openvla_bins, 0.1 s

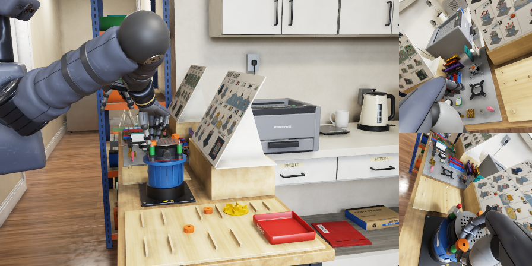R -143 21 1170, 2 97 23, 31 -23 92, 19, tips 15 30 124, 24 63 125, 7 64 125, -10 41 57, -22 42 51. L -318 -99 1526, 1 98 20, -85 12 -52, 96, tips 15 12 123, 21 -106 124, 4 -106 125, -13 -107 122, -28 -104 102. Base. Camera 446, -1 -98 -20

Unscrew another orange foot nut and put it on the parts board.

127 127 128 128 104 125 8 128 128 128 128 128 128 128 128 128 128 128 128 128 128 128 128 128 128 128 128 128 255 128 128 128 128 128 128 128 128 128 128 128 128 128 128 128 128 128 128
